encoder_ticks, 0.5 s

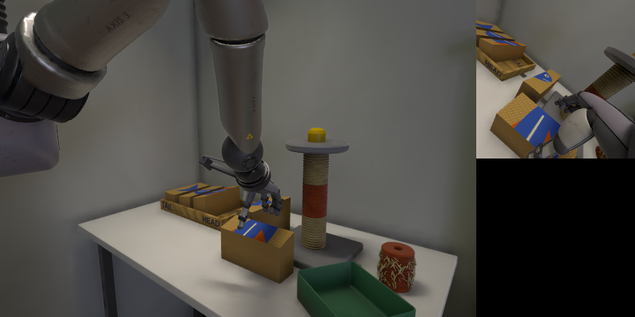R joints 160 57 -25 128 -22 15 -29, 406 -279 856, 8 24 -97, 100 -4 7, 81, tips 13 -11 103, 18 86 105, 3 90 105, -11 90 102. Torso joints 758. Base. Camera -92 -625 1090, 77 61 -17, 62 -79 -1
3874,2692,1758,3501,1793,2224,1718,81,13,-11,103,18,86,105,3,90,105,-11,90,102,758,0,0,2048

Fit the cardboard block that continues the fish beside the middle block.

3800,2725,1801,3477,1788,2252,1703,64,13,6,104,18,76,105,3,77,105,-11,78,102,758,0,0,2048
